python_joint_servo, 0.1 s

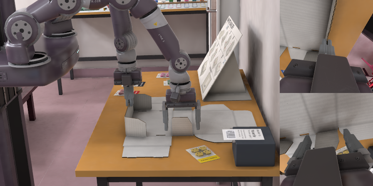R joints -8 61 15 74 0 29 -82, 523 -121 39, 1 0 -100, 100 1 1, 93. L joints -31 29 42 99 1 10 -60, 333 22 72, 0 0 -100, -100 0 0, 2. Torso joints 776. Base. Camera 550 -1542 652, -11 94 -33, 99 9 -5
right.servo_j([-0.146, 1.064, 0.268, 1.292, -0.002, 0.505, -1.437])
right.gripper.move(0.093)
left.servo_j([-0.545, 0.510, 0.735, 1.722, 0.018, 0.175, -1.041])
left.gripper.move(0.002)
torso.move(0.776)
base.move(0.000, 0.000, 0.000)

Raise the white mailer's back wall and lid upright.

right.servo_j([-0.138, 1.065, 0.267, 1.291, 0.016, 0.508, -1.452])
right.gripper.move(0.079)
left.servo_j([-0.546, 0.533, 0.741, 1.706, 0.027, 0.163, -1.048])
left.gripper.move(0.000)
torso.move(0.775)
